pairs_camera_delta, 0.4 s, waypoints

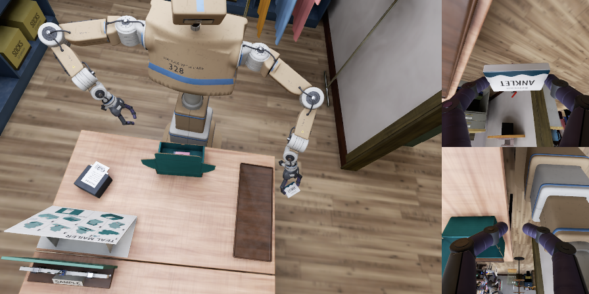R -453 -141 1296, 38 45 81, 13 -89 44, 19, tips 0 -18 146, 0 17 147. L 364 215 1310, 16 79 60, 85 -41 32, 74, tips 0 47 146, 0 -43 147. Base. Camera 1303, 13 -42 -90

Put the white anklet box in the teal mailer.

R: position x=+0 y=+0 z=+0 rotation rx=+0.0 ry=-0.1 rz=+0.0 grip=+1 thumb thumb_x=+0 thumb_y=+0 thumb_z=-1 index index_x=+0 index_y=+0 index_z=+0 | L: position x=-1 y=+0 z=+0 rotation rx=+0.1 ry=-0.1 rz=+0.0 grip=-15 thumb thumb_x=+0 thumb_y=-11 thumb_z=-1 index index_x=+0 index_y=+15 index_z=-2 | base forward=-7 left=-24 turn_left=+4.6
